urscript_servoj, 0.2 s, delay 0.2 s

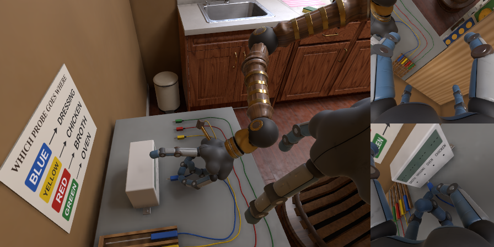R joints 31 66 -101 98 9 -75 -93, 846 -60 913, 80 -7 -59, -59 5 -81, 96, tips 0 -142 158, 10 0 174, 0 -26 114, -9 0 174. L joints 47 97 -79 106 100 -98 60, 659 198 1189, 1 -2 -100, -100 2 -1, 195, tips 0 110 179, 110 0 179, 0 -110 179, -110 0 179. Torso joints 363. Camera 875 302 1505, -10 -70 -70, -98 19 -5
servoj([0.5418, 1.1476, -1.7692, 1.7159, 0.1651, -1.3110, -1.6144]) # right
rq_move(129) # right
set_thumb([0.000, -0.142, 0.158]) # right
set_index([0.010, 0.000, 0.174]) # right
set_middle([0.000, -0.026, 0.114]) # right
set_ring([-0.009, 0.000, 0.174]) # right
servoj([0.8151, 1.6962, -1.3733, 1.8466, 1.7397, -1.7034, 1.0392]) # left
rq_move(0) # left
set_thumb([0.000, 0.110, 0.179]) # left
set_index([0.110, 0.000, 0.179]) # left
set_middle([0.000, -0.110, 0.179]) # left
set_ring([-0.110, 0.000, 0.179]) # left
set_torso([0.363])

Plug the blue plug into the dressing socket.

servoj([0.5335, 1.1526, -1.7609, 1.6806, 0.1706, -1.2788, -1.6220]) # right
set_index([-0.004, 0.000, 0.165]) # right
set_ring([0.004, 0.000, 0.165]) # right
